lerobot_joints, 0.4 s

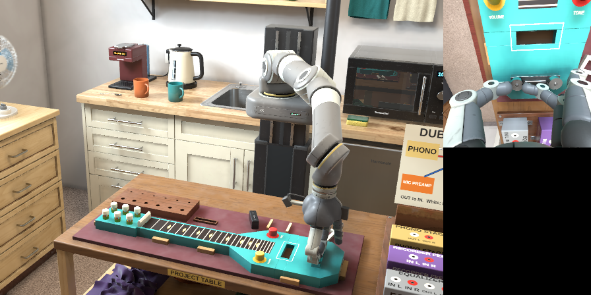R joints -33 83 -43 31 19 89 171, 761 296 71, 1 0 -100, -100 9 -1, 17, tips 0 -21 158, 30 110 169, 0 19 160, -30 106 171. Torso joints 871. Base. Camera 1970 448 809, -88 -31 -35, -34 94 2
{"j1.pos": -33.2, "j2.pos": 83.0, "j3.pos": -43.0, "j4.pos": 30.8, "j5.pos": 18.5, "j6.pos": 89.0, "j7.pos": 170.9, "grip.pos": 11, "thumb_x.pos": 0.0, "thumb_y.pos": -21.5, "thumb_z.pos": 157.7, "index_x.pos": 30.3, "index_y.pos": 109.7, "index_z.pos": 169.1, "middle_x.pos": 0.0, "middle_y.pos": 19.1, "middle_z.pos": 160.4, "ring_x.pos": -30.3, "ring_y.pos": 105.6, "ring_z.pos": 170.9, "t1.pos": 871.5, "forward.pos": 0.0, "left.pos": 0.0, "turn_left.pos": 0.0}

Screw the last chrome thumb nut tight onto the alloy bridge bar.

{"j1.pos": -32.7, "j2.pos": 82.6, "j3.pos": -40.8, "j4.pos": 30.9, "j5.pos": 16.7, "j6.pos": 88.2, "j7.pos": 158.8, "grip.pos": 13, "thumb_x.pos": 0.0, "thumb_y.pos": -23.5, "thumb_z.pos": 157.7, "index_x.pos": 30.3, "index_y.pos": 110.8, "index_z.pos": 168.6, "middle_x.pos": 0.0, "middle_y.pos": 21.2, "middle_z.pos": 160.4, "ring_x.pos": -30.3, "ring_y.pos": 105.5, "ring_z.pos": 171.0, "t1.pos": 871.5, "forward.pos": 0.1, "left.pos": 0.0, "turn_left.pos": 0.0}
